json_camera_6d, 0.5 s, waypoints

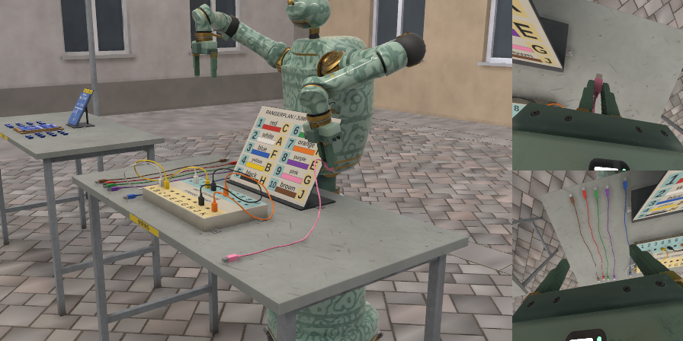R -194 -370 2147, 0 97 24, 60 19 -78, 110. L 207 -23 1623, 22 91 34, 57 17 -81, 14. Base. Camera 1395, -1 -97 -24
{"right": {"position": [-0.194, -0.370, 2.147], "rotation": [0.800, -0.146, 0.582, 0.600, 0.191, -0.777], "gripper": 0.110}, "left": {"position": [0.207, -0.023, 1.623], "rotation": [0.792, -0.375, 0.482, 0.569, 0.166, -0.805], "gripper": 0.014}, "base": [0.000, 0.000, 0.000]}

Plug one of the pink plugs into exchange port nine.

{"right": {"position": [-0.194, -0.370, 2.147], "rotation": [0.800, -0.145, 0.582, 0.600, 0.190, -0.777], "gripper": 0.110}, "left": {"position": [0.019, -0.049, 1.666], "rotation": [0.786, 0.133, 0.603, 0.579, 0.180, -0.795], "gripper": 0.000}, "base": [0.000, 0.000, 0.000]}
